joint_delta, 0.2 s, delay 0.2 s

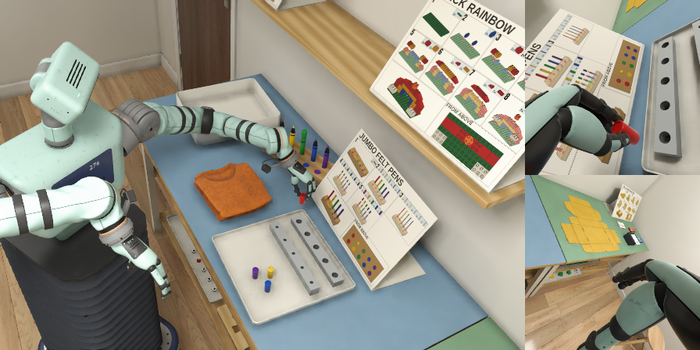R joints 139 71 -104 115 -110 81 -131, 478 -144 1187, 0 0 -100, 100 0 0, 81, tips 13 -10 103, 18 89 104, 3 90 105. L joints 3 61 15 104 72 -78 41, 459 515 907, 6 1 -100, -97 -21 -6, 12, tips 13 -29 105, 18 -56 108, 3 -51 107. Torso joints 245. Base. Camera 1005 -553 2064, -41 62 -67, 81 58 5

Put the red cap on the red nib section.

R498499499500499499501500 L346497661532501492548488t499493498i500503499m500504499
